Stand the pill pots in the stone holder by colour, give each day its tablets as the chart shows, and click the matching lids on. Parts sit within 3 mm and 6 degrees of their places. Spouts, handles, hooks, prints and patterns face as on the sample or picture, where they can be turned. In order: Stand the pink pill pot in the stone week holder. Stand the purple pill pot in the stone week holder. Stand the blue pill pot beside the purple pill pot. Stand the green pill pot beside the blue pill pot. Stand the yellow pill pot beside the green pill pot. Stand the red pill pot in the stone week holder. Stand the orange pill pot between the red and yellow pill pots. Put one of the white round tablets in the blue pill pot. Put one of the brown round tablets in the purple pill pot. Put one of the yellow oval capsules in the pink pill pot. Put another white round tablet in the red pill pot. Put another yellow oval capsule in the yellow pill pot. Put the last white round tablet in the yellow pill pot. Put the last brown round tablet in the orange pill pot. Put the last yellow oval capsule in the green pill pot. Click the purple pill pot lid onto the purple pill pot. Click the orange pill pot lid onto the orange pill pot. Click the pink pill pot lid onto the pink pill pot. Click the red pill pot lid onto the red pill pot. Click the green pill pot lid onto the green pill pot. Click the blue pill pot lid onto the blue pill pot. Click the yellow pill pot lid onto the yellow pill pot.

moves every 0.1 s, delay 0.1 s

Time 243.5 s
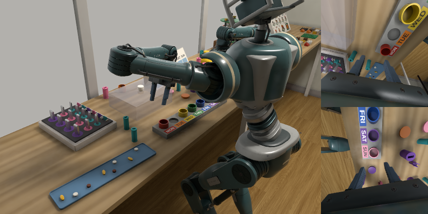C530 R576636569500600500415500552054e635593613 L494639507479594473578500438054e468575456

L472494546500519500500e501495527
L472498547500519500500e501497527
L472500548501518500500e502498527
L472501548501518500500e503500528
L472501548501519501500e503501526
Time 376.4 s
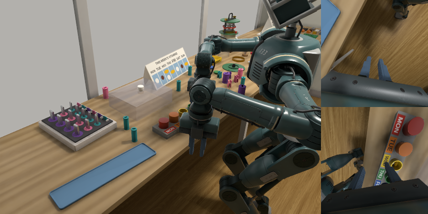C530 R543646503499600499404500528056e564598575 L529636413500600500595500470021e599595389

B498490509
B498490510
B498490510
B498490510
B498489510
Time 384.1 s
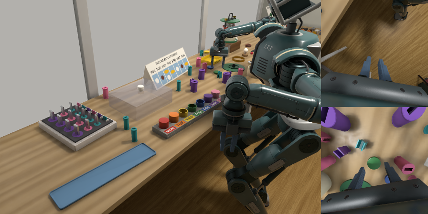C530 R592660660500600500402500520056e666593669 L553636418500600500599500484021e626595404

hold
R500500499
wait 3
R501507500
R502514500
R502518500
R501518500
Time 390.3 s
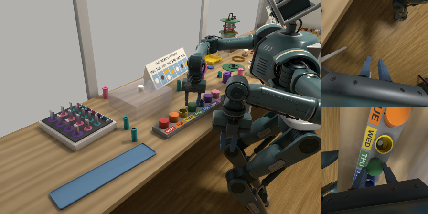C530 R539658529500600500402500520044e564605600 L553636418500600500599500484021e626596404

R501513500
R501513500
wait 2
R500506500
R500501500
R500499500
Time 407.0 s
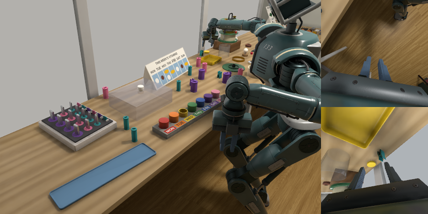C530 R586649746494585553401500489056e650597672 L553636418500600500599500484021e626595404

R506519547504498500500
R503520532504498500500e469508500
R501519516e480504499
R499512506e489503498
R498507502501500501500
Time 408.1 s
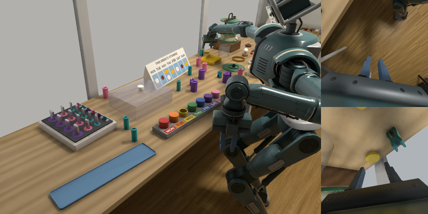C530 R590660767491581558401500486056e634601672 L553636418500600500599500484021e626596404

R500512502502505500500
R500516502502506500500
R501517502502505500500
R501515502502503500500
R500511501
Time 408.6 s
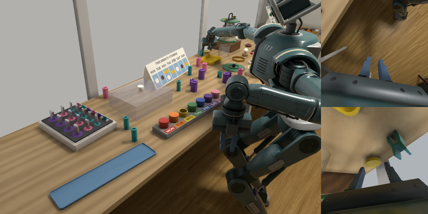C530 R590666768496579561400500493056e630604672 L553636418500600500599500484021e626596404

R500505500
hold
hold
R500500500
R500500500500500500478
hold
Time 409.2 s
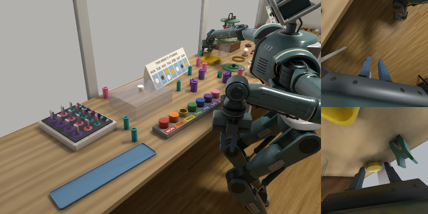C530 R590669768496578562400500494056e628606671 L553636418500600500599500484021e626596404

hold
hold
hold
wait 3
R499486499500499500500
R498472496499497500500
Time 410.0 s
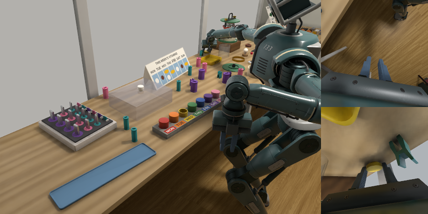C530 R590669768496578562400500494044e628606671 L553636418500600500599500484021e626596404

R496461487499494500500
R493458476500491500500
R490464464500490501500
R487474455500490501500
R485485449500490500500
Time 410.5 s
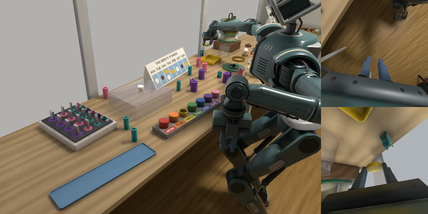C530 R587651758489579561402500482044e647598673 L553636418500600500599500484021e626596404

R484492446500490500500
R484498445499490500500
R484500444499489500500
R484501444499489499500
R484502444499490499500
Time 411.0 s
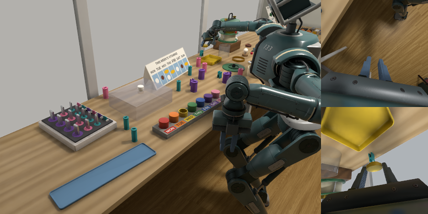C530 R579646730477578558407500463044e662597670 L553636418500600500599500484021e626596404

R483502445499490500500
R483502444499489500500
R484502444500489500500e500502501
R484501444500490500500e496502502
R484501445499490500500e492502503
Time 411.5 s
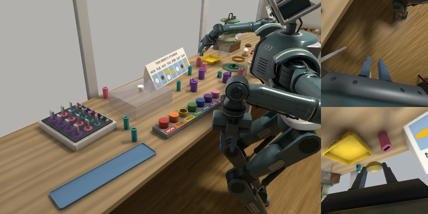C530 R571646700467578553416500446044e665596669 L553637418500600500599500484021e626596404

R484501444499489500500
R484501444500489500500
R484500444500490500500
R484500445500490500500
R485501445499490499500
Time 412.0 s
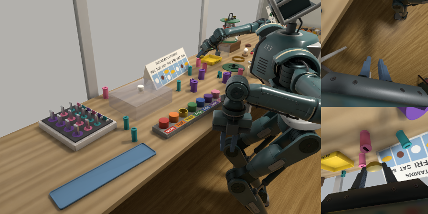C530 R564646669457578545427500431044e657597671 L553636418500600500599500484021e626596404

R485500444499489500500
R484500444500489500500
R484500444500490500500e453501500 Le500500501
R484500444500490500500e449501497
R485500445500490500500e448501493
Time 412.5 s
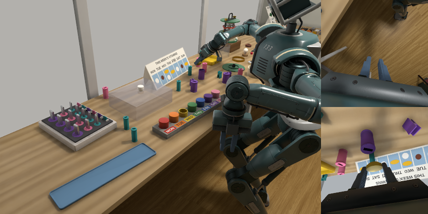C530 R556646639450579536442500419044e637598673 L553636418500600500599500484021e626596404

R485501444500490500500
R485500443500490500500
R485500444499489500500
R485500444499489500500
R486500444500490500500
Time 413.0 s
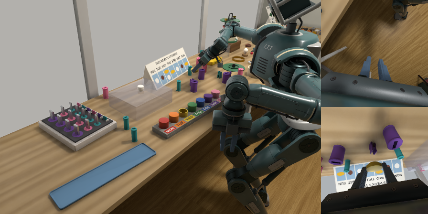C530 R548646609444579526458500409044e607600665 L553636418500600500599500484021e626596404

R486500444500490500500e453500467
R486500443500489500500 Le501498501
R486500444500489500500
R486500444500490500500
R486500444499490500500
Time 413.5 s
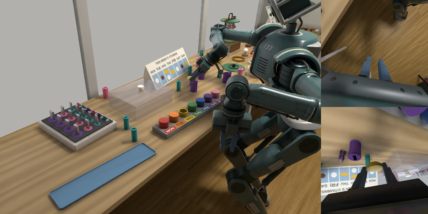C530 R541646579440579515476501403044e582600646 L553636418500600500599500484021e626596404

R485500443499489500500
R486500444499489501500
R486500444500490501500
R486500444500490500500
R486500444500489500500
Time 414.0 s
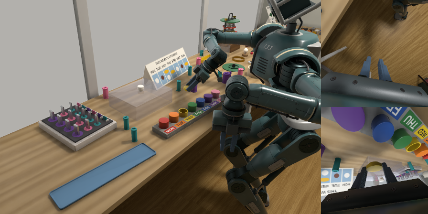C530 R534646549438579503495500400044e569601622 L553636418500600500599500484021e626596404

R487501444500489500500
R487503447500490500500
R490505460499493500500e497507471
R494506476499495501500
R497505488
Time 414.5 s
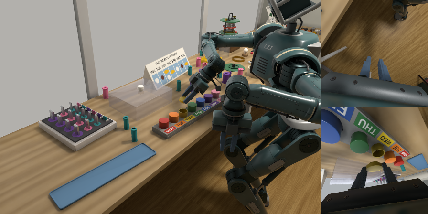C530 R527647521439579493512500401044e564601600 L553637418500600500599500484021e626595404

R498503494500499500500
hold
hold
R500500500
hold
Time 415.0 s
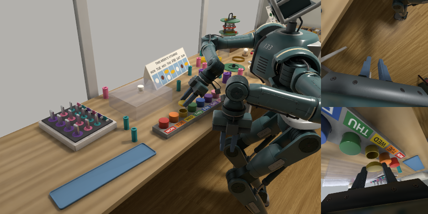C530 R526649517439579491514500401044e564603597 L553636418500600500599500484021e626595404

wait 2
R500509501
R500518501
R500521500
R500517500
R500514500
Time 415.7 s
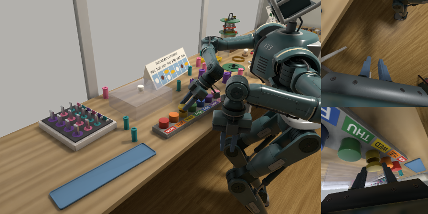C530 R527655517439579491514500401044e564605597 L553636418500600500599500484021e626595404

R500512500
R500510500
R500513500
R500514501500500498500
hold
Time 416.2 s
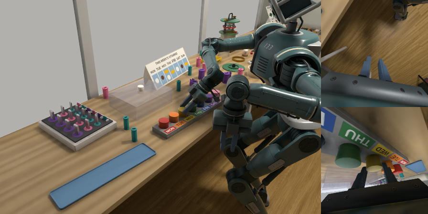C530 R526658517437577491514500401044e565607597 L553636418500600500599500484021e626595404

hold
R500507500
R501501500
R501500500
hold
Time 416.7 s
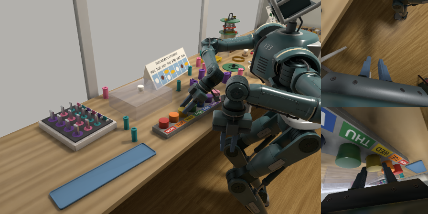C530 R526658517438578491514500401044e565607597 L553637418500600500599500484021e626595404

R501500500
hold
R501500500500500499512
hold
hold
hold
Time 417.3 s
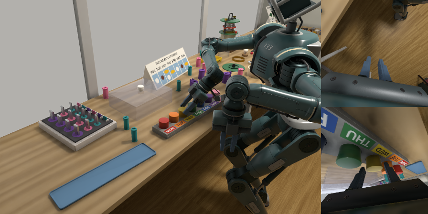C530 R527658517439579491514499401056e565607597 L553636418500600500599500484021e626595404

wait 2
R500487500500500499540 L500500500500500500540
R501473501500500497540 L500500500500500500540
R503460503501500494540e498480502 L500500500500500500540
R505453507501500491540e499478504 L500500500500500500540e500504500
R508451513501500489533 L500500500500500500540e500500501
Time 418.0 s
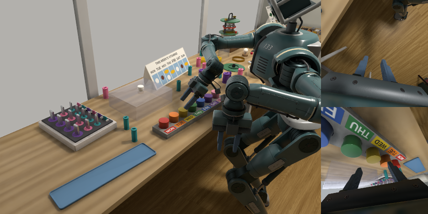C530 R527648518443582491514499401077e564601598 L553637418500600500599500484041e626596404

R511453520502500489500 L500500500500500500540e501497501
R515459528502500490500 L500500500500500500540
R518467535501500490500 L500500500500500500540
R520476542501500490500 L500500500500500500533
R522486546502500490500e510491539
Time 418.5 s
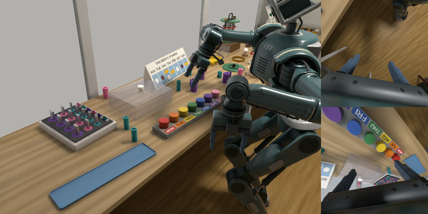C530 R534625530459591493514499401110e565590607 L553636418500600500599500484086e626595404

R524494548502500490500e514489542
R525499550502500489500e518488544
R525501551502501489500e522489546
R525502550502501489500e523496543
R525503550502500489500e525502541
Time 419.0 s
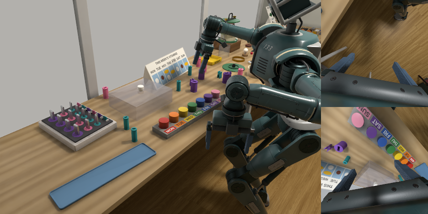C530 R546620556477597496515499401110e573585630 L553636418500600500599500484110e626596404

R524503550502500489500e530497541
R524504550502500489500e532498538
R524505547502500490500e531505534
R519508537501501492500e526507526
R512509525501501495500
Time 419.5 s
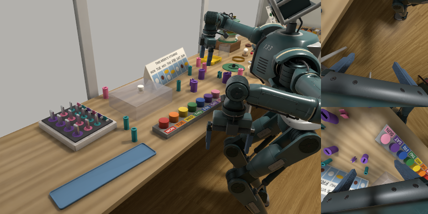C530 R559621582495600499515500401110e589585651 L553637418500600500599500484110e626596404

R506506512501500497500 L500500500
hold
hold
hold
hold
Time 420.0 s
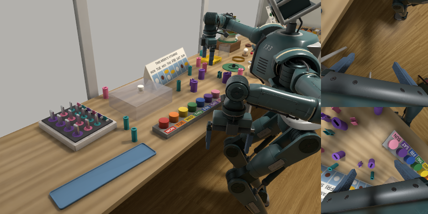C530 R562624589500600500514500401110e594586655 L553636418500600500599500484110e626596404

hold
L501501500
hold
hold
hold
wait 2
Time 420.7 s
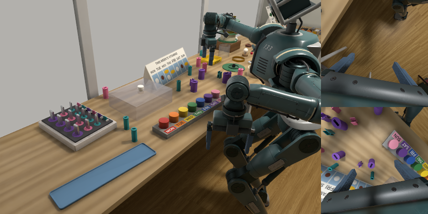C530 R562624589500600500514500401110e593586655 L553637418500600500599500484110e626596404

hold
hold
hold
hold
hold
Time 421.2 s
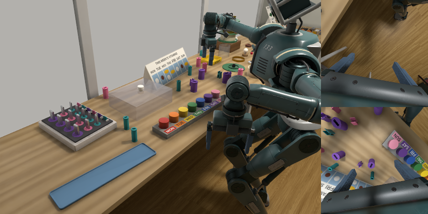C530 R562624589500600500514500401110e593586655 L553637418500600500599500484110e626596404

done
